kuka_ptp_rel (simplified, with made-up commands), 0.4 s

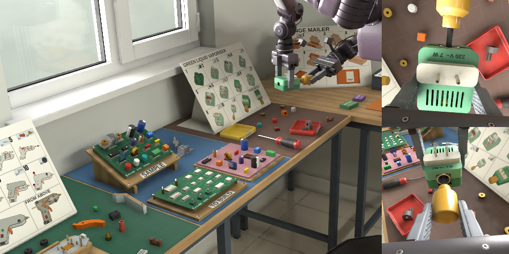R joints 80 59 -120 108 0 21 -120, 457 -61 899, 20 88 -43, 98 -22 -1, 35. L joints 112 12 -129 95 -54 18 -111, 483 56 904, 0 0 -100, -98 22 0, 66. Torso joints 742. Base. Camera -827 1508 1478, 75 -56 -36, -62 -78 -6

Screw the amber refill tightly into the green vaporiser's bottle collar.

R: PTP_REL {A1 -0.80, A2 -2.50, A3 0.99, A4 -0.69, A5 0.29, A6 -1.71, A7 0.96}
R: GRIP(25.7)
L: GRIP(55.8)
